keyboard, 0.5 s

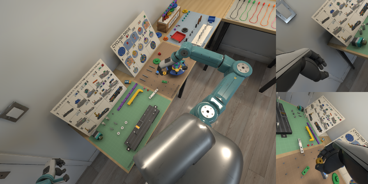R 78 791 563, 0 100 0, -99 0 11, 17, tips 15 31 125, 24 63 126, 6 62 125. L -496 772 2, 0 100 0, 63 -1 -78, 16, tips 15 -31 125, 24 -63 126, 7 -63 126. Base. Camera 916, -11 87 47, 99 13 0

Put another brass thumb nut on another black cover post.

R> d87 w75 x15
